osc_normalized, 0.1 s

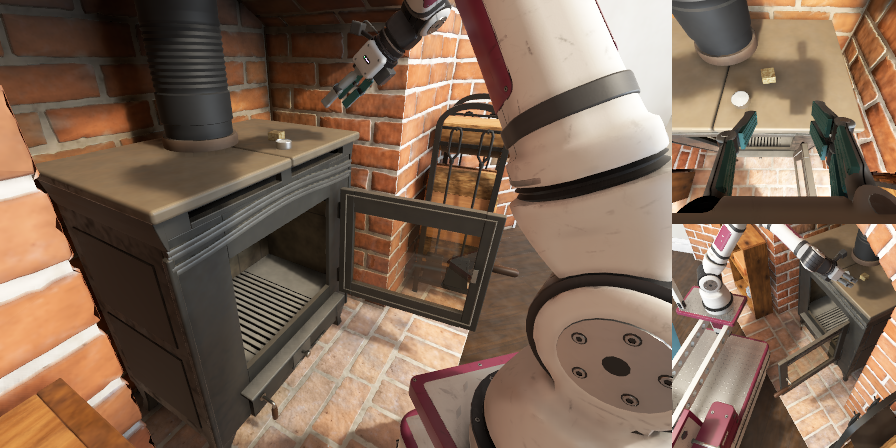R 432 -642 842, 53 -53 -67, -71 -71 0, 66. Camera 635 129 930, -22 -86 -46, -97 25 1

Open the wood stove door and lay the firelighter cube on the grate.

[0.050, -0.028, -0.009, 0.005, 0.004, 0.020, -0.11]
